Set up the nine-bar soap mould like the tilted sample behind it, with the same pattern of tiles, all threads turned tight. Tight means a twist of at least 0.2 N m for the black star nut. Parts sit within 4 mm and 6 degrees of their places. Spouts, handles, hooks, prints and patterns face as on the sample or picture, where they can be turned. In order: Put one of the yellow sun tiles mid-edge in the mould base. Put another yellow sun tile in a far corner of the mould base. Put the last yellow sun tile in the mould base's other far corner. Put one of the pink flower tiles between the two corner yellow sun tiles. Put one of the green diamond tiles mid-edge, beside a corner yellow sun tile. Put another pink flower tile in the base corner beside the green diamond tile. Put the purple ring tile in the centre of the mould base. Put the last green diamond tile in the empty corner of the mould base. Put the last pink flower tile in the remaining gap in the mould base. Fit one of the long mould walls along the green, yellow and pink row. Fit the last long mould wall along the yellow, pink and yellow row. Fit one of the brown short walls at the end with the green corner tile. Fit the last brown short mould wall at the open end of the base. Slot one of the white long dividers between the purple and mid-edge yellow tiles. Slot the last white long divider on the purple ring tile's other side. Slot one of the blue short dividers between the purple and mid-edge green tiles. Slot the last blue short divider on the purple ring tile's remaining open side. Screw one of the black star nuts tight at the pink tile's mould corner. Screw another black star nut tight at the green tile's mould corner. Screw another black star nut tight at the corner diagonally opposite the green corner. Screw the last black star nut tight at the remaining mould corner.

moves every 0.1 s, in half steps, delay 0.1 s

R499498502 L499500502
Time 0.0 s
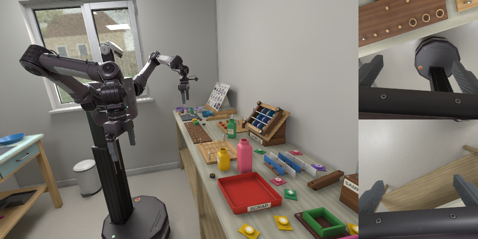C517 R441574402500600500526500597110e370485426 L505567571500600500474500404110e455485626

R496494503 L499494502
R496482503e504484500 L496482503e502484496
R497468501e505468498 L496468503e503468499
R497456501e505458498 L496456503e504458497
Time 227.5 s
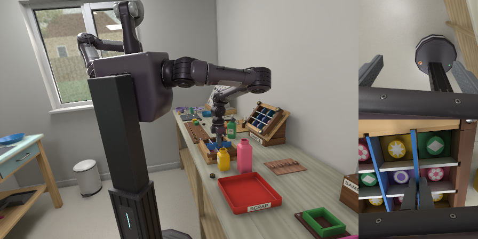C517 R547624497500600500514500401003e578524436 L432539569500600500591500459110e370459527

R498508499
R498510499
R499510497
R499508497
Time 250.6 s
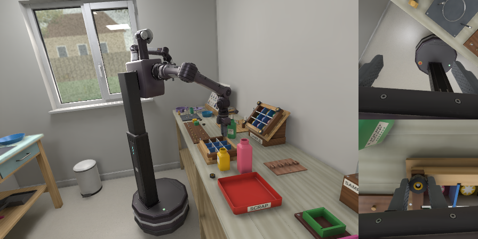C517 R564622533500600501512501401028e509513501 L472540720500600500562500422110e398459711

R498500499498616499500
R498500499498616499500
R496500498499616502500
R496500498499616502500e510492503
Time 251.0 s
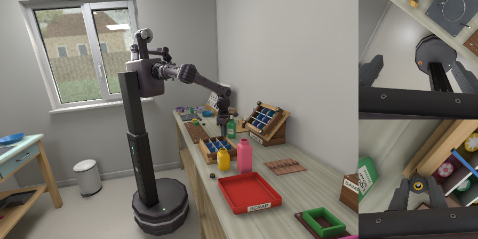C517 R564622533500600501431501428028e508514501 L472540720500600500562500422110e398459711

R496500498497614501500
R496500498499616502500
R496500498499616502500
R496500498499616502500
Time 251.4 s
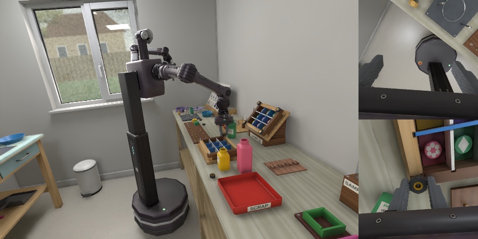C517 R564623533501600501400501507028e508514501 L472539720500600500562500422110e398459711

R496500498499616502500
R496500500499616502500
R496500500499616502500
R496500500502616501500
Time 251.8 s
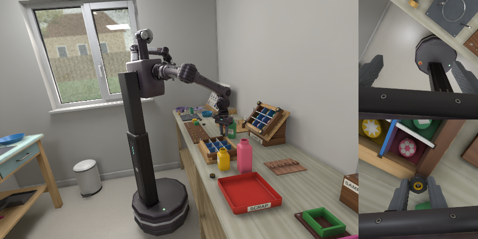C517 R564623533501600500441501581028e508514501 L472539720500600500562500422110e398459711

R496500500502614501500
R496500500502614501500
R496500500502616501500
R496500500502608501510
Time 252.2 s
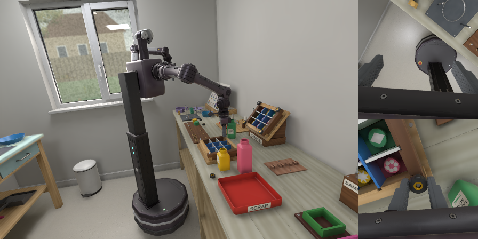C517 R564623533500600499524500597028e509514501 L472539720500600500562500422110e398459711

R497500501500568500509
R497500501500524500500
hold
hold
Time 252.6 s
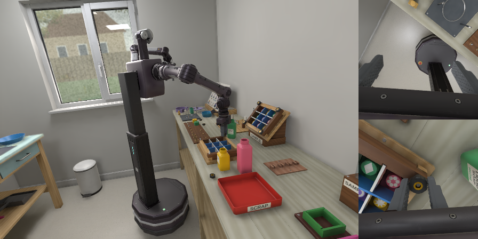C517 R564623532500600499570500572032e509515501 L472539720500600500562500422110e398459711

hold
hold
hold
hold
hold
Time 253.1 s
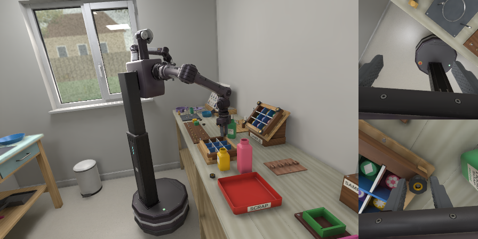C517 R564623533500600499569500572037e509515501 L472539720500600500562500422110e398459711

R496496498
hold
R496498500
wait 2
R497498501500454500500e501506503
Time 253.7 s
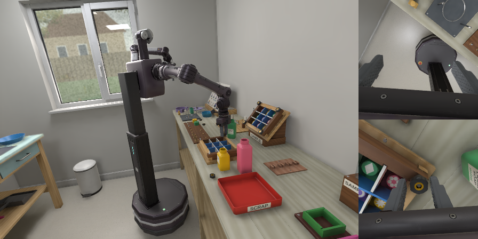C517 R564623532500600499569500572037e508515501 L472539720500600500562500422110e398459711

R497496501502408501500
R497496501502394501500
R496500500500392500500
R499498502501390498500
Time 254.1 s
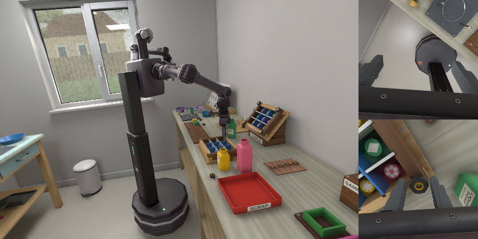C517 R563623532499600500523500597037e509514501 L472540720500600500562500422110e398459711

R498496499500392500500e504496502
R496498498500392500500
R497498501500392500500
R497498501500392500500
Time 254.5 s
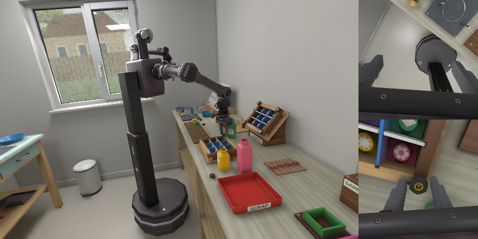C517 R564623532500600500444500583037e509513501 L472540720500600500562500422110e398459711

R497498501500392500500e505496503
R497498501500392500500
R497498501500390500500
R497498501501390498500
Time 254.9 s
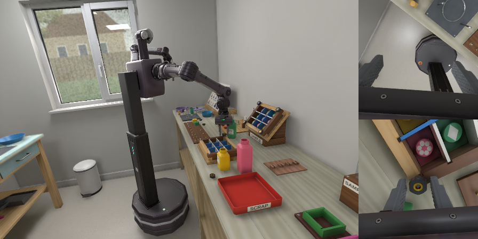C517 R564623532500600500401500515037e510511502 L472540720500600500562500422110e398459711

R496498500501392498500e501498503
R496498498500392500500
R498496499500392500500
R497498501500392500500e505500503
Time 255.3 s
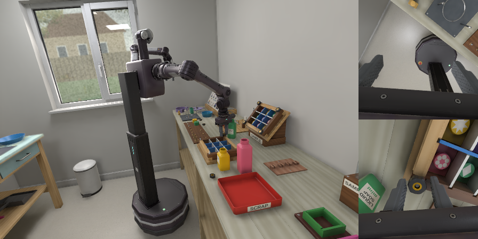C517 R563623532500600500422500438037e510510502 L472539720500600500562500422110e398459711

R497498501500392500500
R497498501500390500500
R497498501500390500500
R497498501500392500500
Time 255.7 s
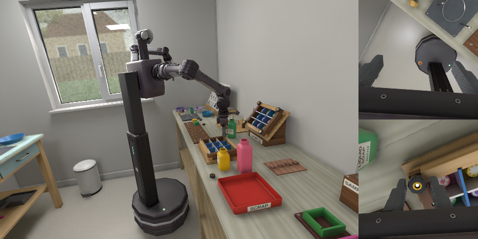C517 R564623532500600500493500400037e511509502 L472539720500600500562500422110e398460711

R498498499500392500500e502502501 Le504498500
R498498499502392501500
R498498499502392501500
R496498500500392500500
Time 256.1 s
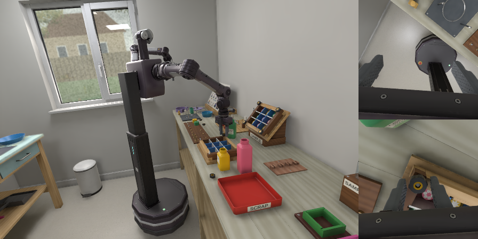C517 R564623532500600500568500427037e511509503 L472539720500600500562500422110e398459711

R497498501501392498500
R497498501501392498500
R497498501500398500480
R497498501500436500500e504504500
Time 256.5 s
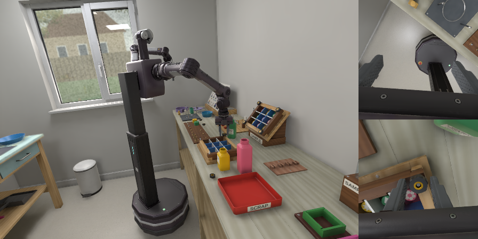C517 R563623532500600500600500500037e512507503 L472539720500600500562500422110e398459711

hold
R498496499500498500500
R496498498
hold
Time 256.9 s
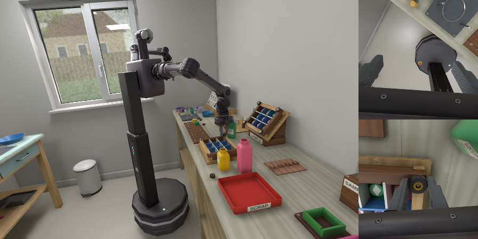C517 R564623533500600500596500528029e512507503 L472539720500600500562500422110e398459711

hold
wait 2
R496498498500548500500
R496498498500598500500
R496498498500616500500
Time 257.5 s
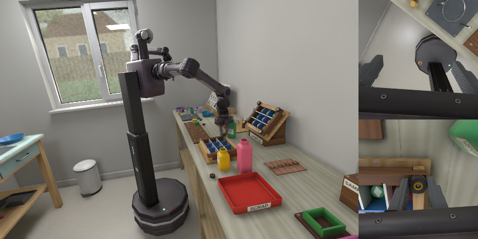C517 R564623533500600500599500514028e512507503 L472539720500600500562500422110e398459711

R496498498500618500500e503508499
R496498498500618500500
R496498498500618500500
R496498498500616500500e503508499
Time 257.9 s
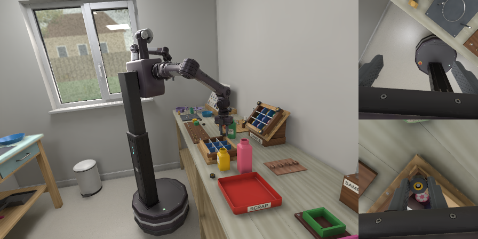C517 R564623533500600500574500433028e511508503 L472539720500600500562500422110e397459711

R496498498500618500500
R496498498500618500500
R496498498500616500500
R496498498500616500500e502508501
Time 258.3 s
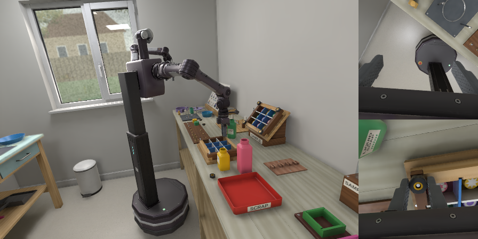C517 R564623533500600500495500400028e511509502 L472539720500600500562500422110e397459711

R496498498500618500500
R496498498500618500500
R496498498500618500500e500510500 Le504498500
R496498498500618500500
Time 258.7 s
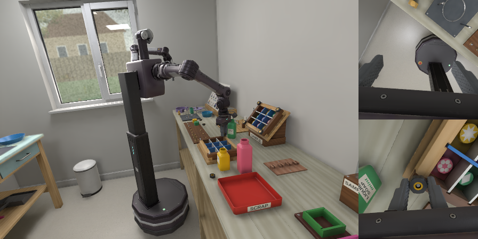C517 R564623533500600500420500440028e511510502 L472539720500600500562500422110e397459711

R496498498500616500500
R496498498500616500500
R496498498500618500500e499508502
R496498498500618500500
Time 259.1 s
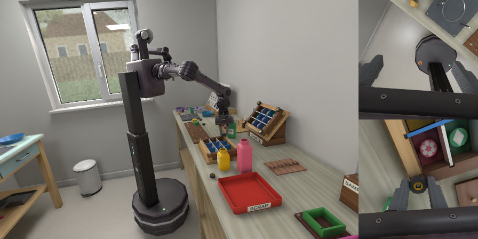C517 R564623533500600500403500523028e510511502 L472539720500600500562500422110e397459711

R496498498500618500500
R495498497500618500500e502508501
R495498497500616500500
R495498497500616500500e499512502
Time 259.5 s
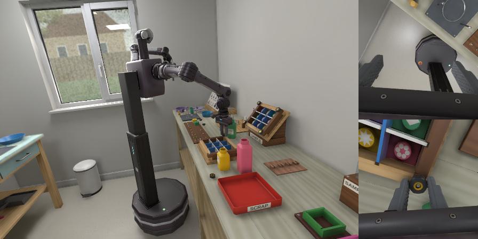C517 R564623533500600500456500590028e509513501 L472540720500600500562500422110e397459711

R495498497500618500500
R496498498500618500500
R496498498500608500510e502508501
R496498500500568500509
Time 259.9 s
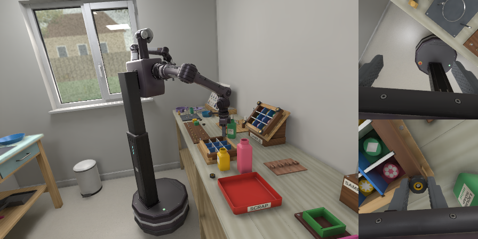C517 R564623533500600500542500591028e508514501 L472539720500600500562500422110e397458711

hold
R496498500500504500500
R496498500
R497498501500500500500
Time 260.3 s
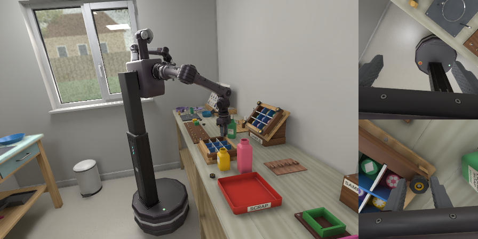C517 R563623532500600500567500574037e508515501 L472539719500600500562500422110e397459711

hold
hold
hold
R498498499500454500500
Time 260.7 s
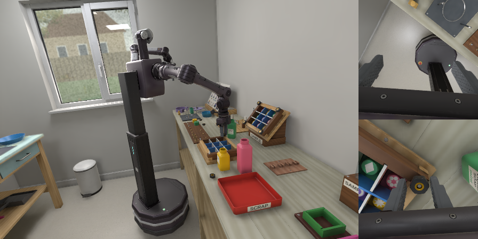C517 R563623532500600500567500574037e508515501 L472539720500600500562500422110e398459711

R498498499500410500500
R497496501500394500500e505494503
R497496501500392500500
R497498501500392500500
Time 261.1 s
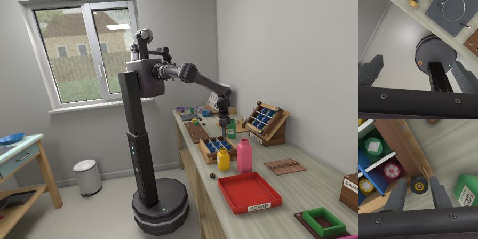C517 R563623532500600500519500598037e509514501 L472539720500600500562500422110e398459711

R497498501500392500500
R497498501500392500500e501498503
R497498501500392500500
R498498499500392500500
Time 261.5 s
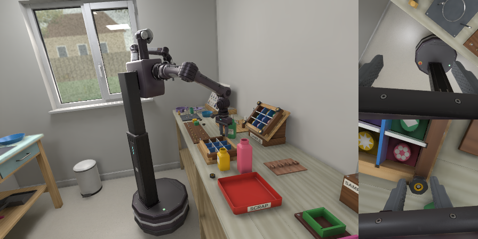C517 R563623532500600500442500581037e510512502 L472539720500600500562500422110e398459711

R496500498500392500500
R497498501502392501500
R497496501500392500500e503500504
R497498501501392498500
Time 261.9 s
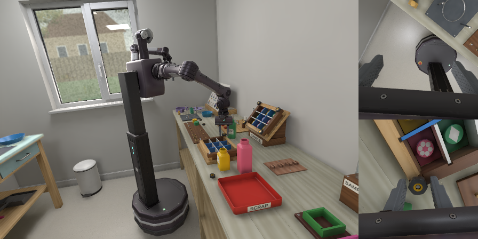C517 R563623532500600500401500513037e510511502 L472539720500600500562500422110e398459711

R497498501501394498500
R497498501500392500500
R497498501500392500500
R497498501500392500500e505500503
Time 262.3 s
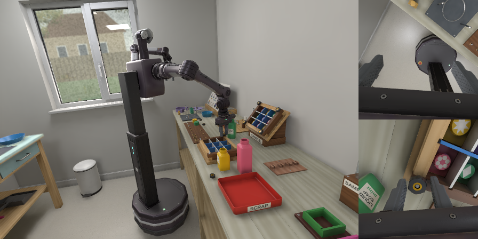C517 R564623532500600500423500436037e511510502 L472539720500600500562500422110e398459711

R497498501500392500500
R496498498500392500500
R496498498500394500500
R497498501500392500500e504500502 Le504498500
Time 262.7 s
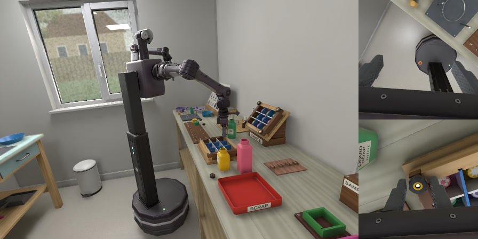C517 R563623532500600500494500400037e511509503 L472539720500600500562500422110e398459711

R499498502500392500500
R500496500501392498500
R496498498502392501500
R496498500500392500500
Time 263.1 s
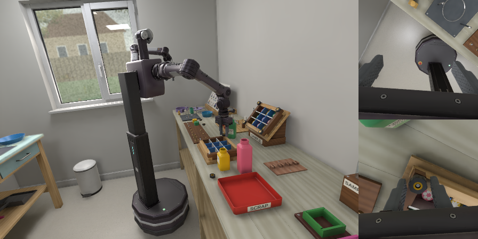C517 R564623532500600500568500427037e512508503 L472539720500600500562500422110e398459711

R497498501500392500500e504502502 Le504498500
R497498501500392500500
R498498499500400500480
R496498500500438500500
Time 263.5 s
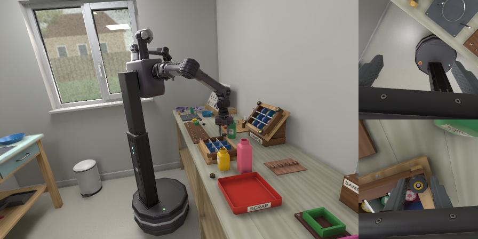C517 R564623532500600500600500500037e512508503 L472539720500600500562500422110e398459711

hold
R497498501500498500500
hold
R496498500
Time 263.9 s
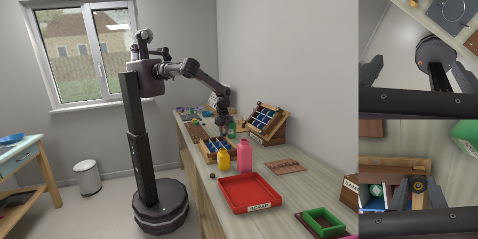C517 R564623533500600500596500527028e512507503 L472539720500600500562500422110e398459711

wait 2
R496498500500550500500
R496498500500598500500
R496498500500616500500e501508498
R496498500500618500500
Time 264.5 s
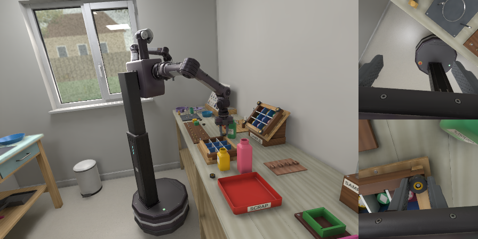C517 R564623533500600500600500492028e512507503 L472539720500600500562500422110e397459711

R496498500500618500500
R496498500500618500500
R496498498500618500500e501508498
R496498498500618500500
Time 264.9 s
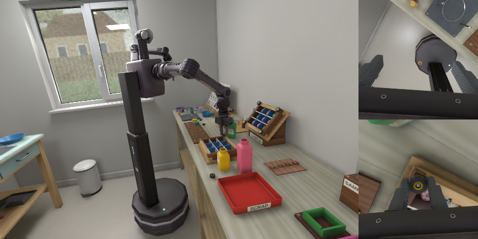C517 R564623533500600500556500417028e512508503 L472539720500600500562500422110e397459711

R496498498500620500500
R496498498500618500500
R496498498500618500500e500508500 Le504498500
R496498498500618500500
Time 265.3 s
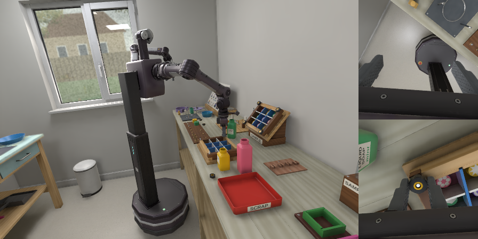C517 R564623533500600500470500404028e511509502 L472539720500600500562500422110e397459711

R496498498500618500500
R496498498500618500500
R496498498500618500500e499508502
R496498498500618500500
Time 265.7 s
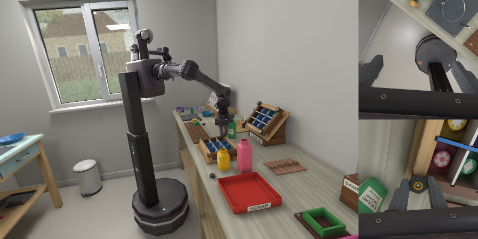C517 R564623533500600500407500463028e511510502 L472539720500600500562500422110e397459711

R496498498500618500500
R495498497500616500500e501508503
R495498497500604500500
R495498497499590502500
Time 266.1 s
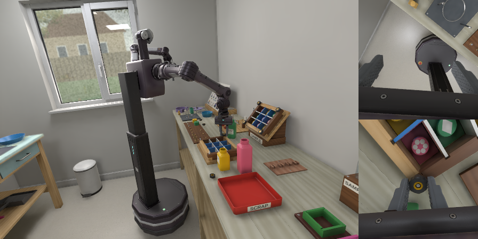C517 R564623533500600500413500549028e510512502 L472539720500600500562500422110e397459711

R495498497499584502500e499508502
R495498497499584502500
R495498497499584502500
R495498497499582502500
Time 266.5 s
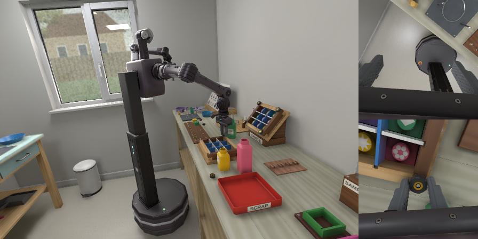C517 R564623533500600500461500592028e509513501 L472539720500600500562500422110e397458711

R495498497499582502500
R495498497499580502500e502506501
R494498499499562502500
R494498499499540502500
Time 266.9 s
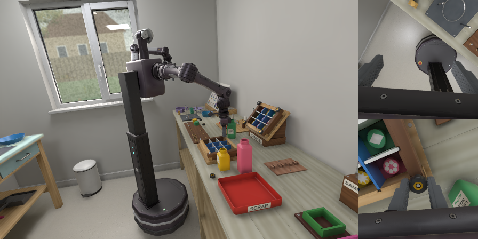C517 R564623533500600500522500598028e509514501 L472540720500600500562500422110e397459711

R494498499500520500500
hold
hold
R494498499500500500510
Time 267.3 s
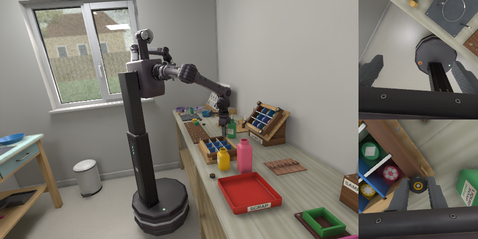C517 R564623533500600500540500592028e509514501 L472539720500600500562500422110e397459711

R494498499500500500509
hold
hold
hold
hold
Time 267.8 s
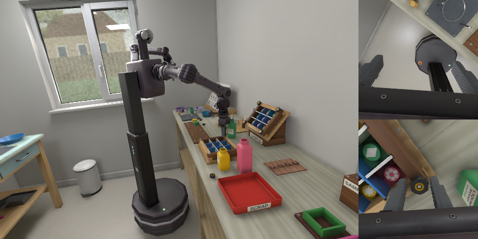C517 R563623532500600500540500592037e508514501 L472539720500600500562500422110e397459711

R500498500500492500500
R500498500500454500500
R499498502500412500500
R497498501500394500500e504498504
